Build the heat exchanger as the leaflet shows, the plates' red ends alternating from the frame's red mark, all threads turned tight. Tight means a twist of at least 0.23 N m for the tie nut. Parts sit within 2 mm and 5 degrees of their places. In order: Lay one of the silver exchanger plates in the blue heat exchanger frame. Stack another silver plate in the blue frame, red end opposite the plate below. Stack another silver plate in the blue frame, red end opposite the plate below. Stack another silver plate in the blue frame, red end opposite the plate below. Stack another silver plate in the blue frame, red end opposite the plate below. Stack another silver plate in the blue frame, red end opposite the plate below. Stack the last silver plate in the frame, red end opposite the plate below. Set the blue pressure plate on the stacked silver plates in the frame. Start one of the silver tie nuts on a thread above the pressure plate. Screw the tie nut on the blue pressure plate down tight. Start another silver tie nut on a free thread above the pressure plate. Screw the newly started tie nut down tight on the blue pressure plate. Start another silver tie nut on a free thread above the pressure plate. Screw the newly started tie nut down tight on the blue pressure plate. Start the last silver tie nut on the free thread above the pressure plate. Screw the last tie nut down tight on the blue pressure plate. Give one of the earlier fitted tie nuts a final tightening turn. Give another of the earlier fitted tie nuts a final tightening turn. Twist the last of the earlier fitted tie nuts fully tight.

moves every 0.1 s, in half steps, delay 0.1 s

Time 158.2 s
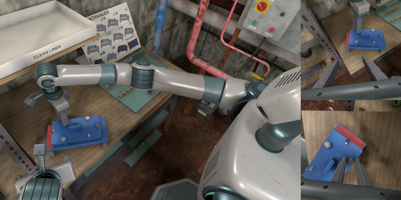C548 R427690380500600500425500566028e509634403 L440662321472577558590500544076e467634201

R503496500500374500500
R503496500498362501500e495484496
R503496500498356501500
R503498500500354500500
R504498499500354500500
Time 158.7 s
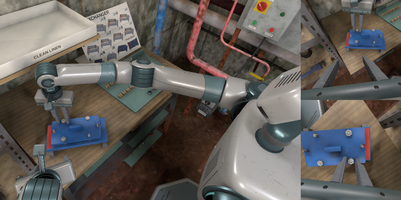C548 R427690380500600500403500476028e509632404 L440662321472577558590500544076e467634201

R504498499500354500500
R504498502500354500500e498488494
R504498502500354500500
R504496502500354500500
R503498500500352500500
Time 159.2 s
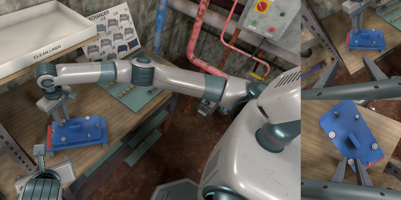C548 R427690380500600500472500404028e509630404 L440662321472577558590500544076e467633201

R504498499500352500500
R504498499500352500500e496492491
R506498501500354500500
R504496502500354500500
R504496502500354500500
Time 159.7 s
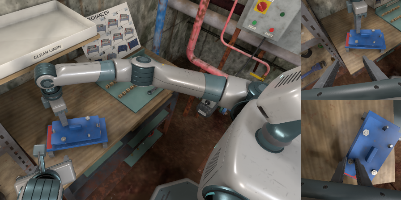C548 R427690380501600500570500429028e509629404 L440662321472577558590500544076e467634201

R503496500500354500500e496488491
R503498500500354500500
R503496500498354501500
R503498500498354501500
R504498502498352501500
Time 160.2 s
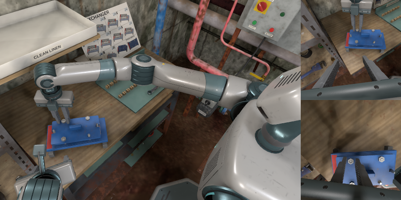C548 R427690380500600500593500536028e509627404 L440662321472577558590500544076e467634201

R504498502500356500500e497496492
R503498500500368500500
R503496500500386500500
R504498499500424500500
R504498499500460500472
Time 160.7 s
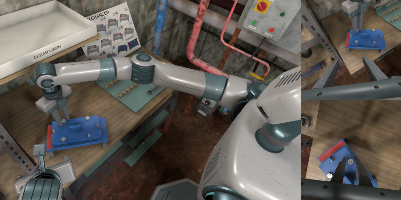C548 R427690380500600501541499591028e509627404 L440662321472577558590500544076e467634201

hold
R504498502
hold
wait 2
R504498502500532500500
R504498502500568500500e498500491
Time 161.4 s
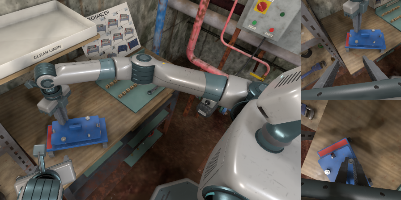C548 R427690380500600501536499593016e509627404 L440662321472577558590500544076e467634201

R504498502500604500500
R504498502500626500500
R504498502500640500500e498502491
R504498502500644500500
R504498502500646500500
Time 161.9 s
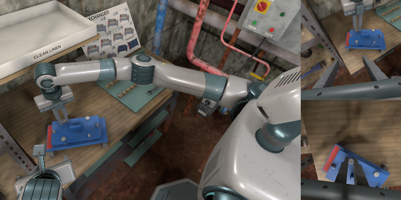C548 R427690380501600500592499540016e509627404 L440662321472577558590500544076e467634201

R504498502500646500500
R504498502502648499500e496504485
R504498502502648499500
R504498502502648499500
R506498501502646499500
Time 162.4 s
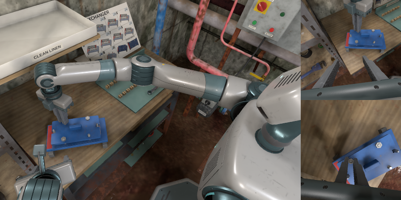C548 R427690380500600500580499440016e509628404 L440662321472577558590500544076e467634201

R506498501502646499500e496500488
R506498501502646499500
R506498501502648499500
R506498501502648499500
R506498501500646500500
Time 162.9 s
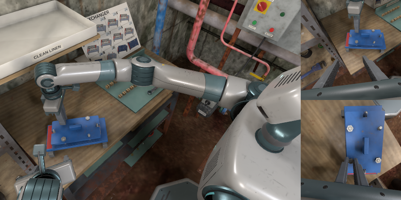C548 R427690380500600499486499401016e509630404 L440662321472577558590500544076e467633201

R506498501500646500500e496508491
R506498501500646500500
R506498501500648500500
R506498501500648500500e496504491
R504498499500646500500
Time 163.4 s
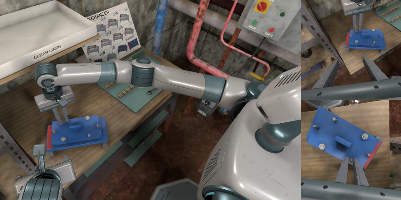C548 R427690380500600500407500463016e509632404 L440662321472577558590500544076e467634201

R504498499500646500500
R504498499499644498500
R503498500499632498500
R503498500500614500500
R503498500500576500500e497498490
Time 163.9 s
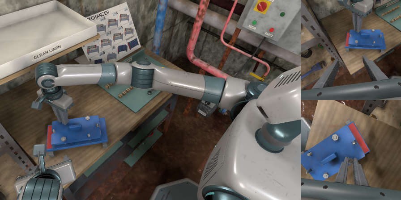C548 R427690380500600500419500559016e509634403 L440662321472577558590500544076e467634201

R503498500500540500512
hold
R504498502500498500500
R506498501500468500500
R506498501500434500500
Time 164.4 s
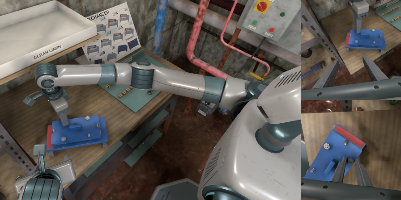C548 R427690380500600500435500576028e509633403 L440662321472577558590500544076e467634201

R503496500500398500500
R503496500500376500500
R503498500498362501500
R504498499498356501500e497486500
R504498502500354500500
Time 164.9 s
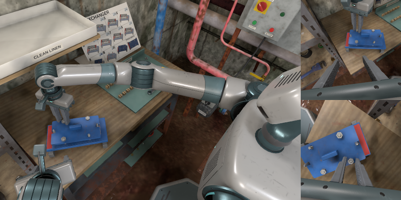C548 R427690380500600499400500498028e509632403 L440662321472577558590500544076e467634201

R504498502500354500500
R504498502500354500500
R504498499500354500500
R503498500500354500500
R503498500500352500500e498488491
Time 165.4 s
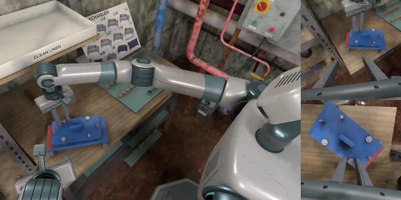C548 R427690380500600500443500418028e509631404 L440662321472577558590500544076e467634201

R503496500500352500500
R506496501500354500500
R506498501500354500500
R504498502500354500500
R503498500500354500500e494488489
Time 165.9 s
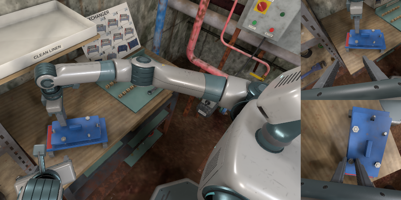C548 R427690380501600500544500410028e509629404 L440662321472577558590500544076e467634201

R503498500500354500500
R503496500500352500500
R503496500498352501500
R504498502498354501500
R504498502500354500500
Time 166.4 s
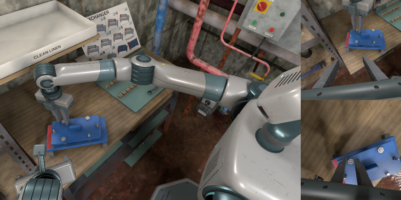C548 R427690380501600500600499494028e509627404 L440662321472577558590500544076e467633201

R504498499500354500500e497494492
R504498499500356500500
R503498500500368500500
R504498502498386501500
R503498500498424501500
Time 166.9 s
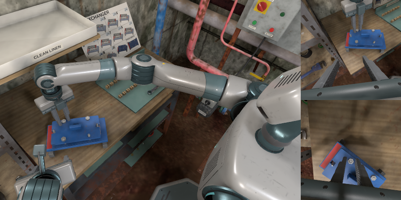C548 R427690380500600501558499581028e509627404 L440662321472577558590500544076e467634201

R503498500500460500472
hold
R506498501500496500500
hold
hold
